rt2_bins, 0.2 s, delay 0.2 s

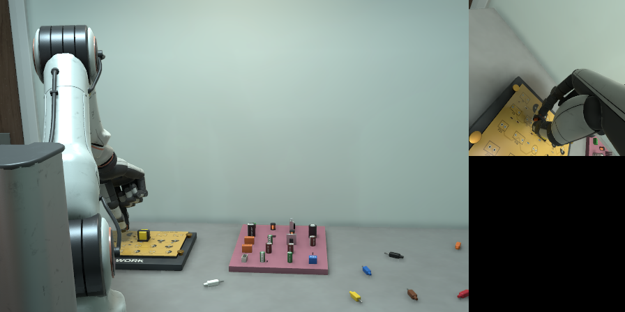R 738 153 81, -1 -24 -97, 100 7 -3, 0, tips 30 50 178, 31 83 177, 8 57 91, -14 54 83, -30 53 77. Base. Camera -658 -344 593, 96 14 -23, 13 -99 -3

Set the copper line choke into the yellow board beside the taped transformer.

0 129 128 126 128 128 128 254 128 128 128 128 128 128 128 128 128 128 128 128 128 128 128 128 128 128
